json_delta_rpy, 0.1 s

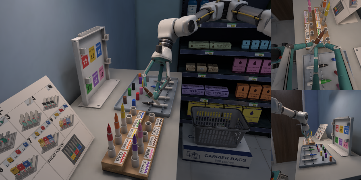R 554 -84 108, 14 60 -79, 81 -53 -26, 9, tips 0 -18 199, 6 4 198, -6 4 198. Base. Camera 450 578 487, 22 -86 -46, -97 -24 -3

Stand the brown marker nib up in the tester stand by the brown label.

{"arm": {"position": {"x": 0.4, "y": 12.6, "z": 1.9}, "rotation": {"roll": 2.7, "pitch": -2.0, "yaw": 2.7}, "grip": 0.00}}
